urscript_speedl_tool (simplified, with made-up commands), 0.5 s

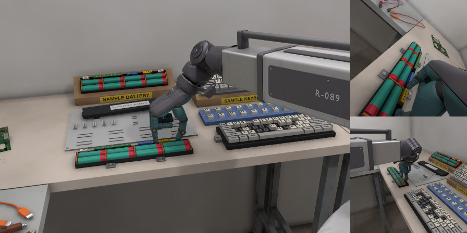R -40 480 846, -1 100 0, -99 -1 -17, 24, tips 15 17 122, 15 77 123, 6 36 86, -9 31 78, -18 32 70. Base. Camera 494, -2 44 90, 100 4 0

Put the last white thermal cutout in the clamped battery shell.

speedl(in_tool([0.000, -0.004, -0.010, 0.00, 0.00, 0.00]), a=5)
rq_move(191)
set_thumb([0.000, 0.000, 0.000])
set_index([0.000, 0.000, 0.000])
set_middle([0.000, 0.000, 0.000])
set_ring([0.000, 0.000, 0.000])
set_little([0.000, 0.000, 0.000])
set_base([0.000, 0.000, 0.000])
